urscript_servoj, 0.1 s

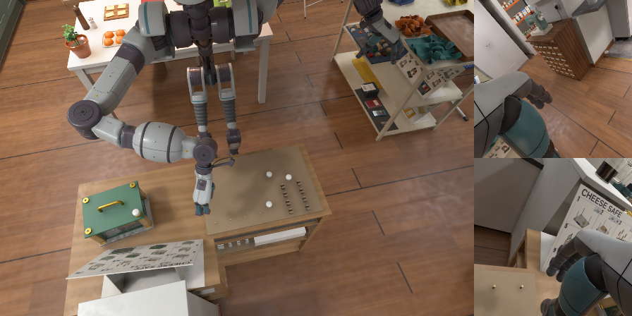R joints 106 32 -97 107 46 -89 101, 736 -56 157, -1 -2 -100, 92 -39 -1, 40, tips 21 28 153, 34 88 155, 9 89 154. L joints 88 136 -63 128 74 -72 69, 267 739 409, -1 1 -100, -38 -92 -1, 119, tips 22 14 152, 30 -130 154, 6 -130 154. Torso joints 489. Base. Camera 1173 58 1210, -52 3 -86, 12 99 -4
servoj([1.8529, 0.5664, -1.6963, 1.8607, 0.8103, -1.5528, 1.7580]) # right
rq_move(169) # right
set_thumb([0.021, 0.028, 0.153]) # right
set_index([0.034, 0.088, 0.155]) # right
set_middle([0.009, 0.089, 0.154]) # right
servoj([1.5422, 2.3748, -1.1064, 2.2304, 1.2946, -1.2585, 1.2070]) # left
rq_move(0) # left
set_thumb([0.022, 0.014, 0.152]) # left
set_index([0.030, -0.130, 0.154]) # left
set_middle([0.006, -0.130, 0.154]) # left
set_torso([0.489])
set_base([0.000, 0.000, 0.0000])

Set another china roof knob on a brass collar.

servoj([1.8305, 0.4980, -1.7155, 1.8338, 0.7663, -1.4295, 1.6511]) # right
rq_move(168) # right
set_index([0.034, 0.087, 0.155]) # right
servoj([1.5424, 2.3744, -1.1092, 2.2299, 1.2933, -1.2570, 1.2072]) # left
set_torso([0.490])
set_base([0.000, 0.000, 0.0001])
